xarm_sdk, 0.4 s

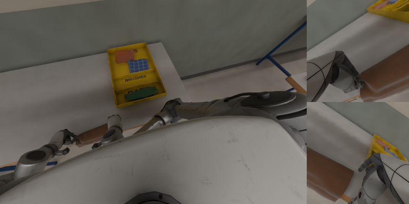R 317 156 832, 6 9 -99, 100 0 6, 58, tips 10 0 134, 16 102 136, 6 48 80, -11 43 71. L 322 399 817, 1 -7 -100, -99 -11 0, 0, tips 17 -41 135, 18 -54 135, 7 -48 68, -11 -47 60. Base. Camera 112 -16 1461, 42 -14 -90, -31 -95 0
right.set_servo_cartesian([317.2, 155.7, 832.2, 176.7, -5.4, 90.6])
right.set_gripper_position(475)
right.move_thumb(10.4, 0.5, 134.1)
right.move_index(16.4, 101.8, 135.8)
right.move_middle(6.5, 47.6, 80.5)
right.move_ring(-11.0, 43.3, 71.2)
left.set_servo_cartesian([322.2, 399.5, 817.3, 179.9, -4.2, -83.5])
left.set_gripper_position(0)
left.move_thumb(16.8, -40.6, 135.2)
left.move_index(18.2, -54.0, 135.2)
left.move_middle(7.0, -48.4, 67.9)
left.move_ring(-10.7, -47.1, 60.2)
base.move(0.0, 0.0, 0.0)

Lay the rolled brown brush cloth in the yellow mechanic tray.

right.set_servo_cartesian([321.7, 168.2, 824.2, 178.7, -4.4, 89.0])
right.set_gripper_position(477)
right.move_thumb(10.2, 0.3, 134.1)
right.move_index(16.5, 102.1, 135.8)
right.move_middle(6.5, 47.5, 80.4)
right.move_ring(-11.0, 43.3, 71.3)
left.set_servo_cartesian([322.3, 399.5, 816.9, 179.9, -4.2, -83.5])
left.set_gripper_position(5)
left.move_thumb(23.6, -86.5, 109.4)
left.move_index(28.0, -12.4, 107.3)
left.move_middle(7.0, -48.3, 67.6)
left.move_ring(-10.7, -47.2, 60.2)
base.move(0.0, -0.2, 0.0)
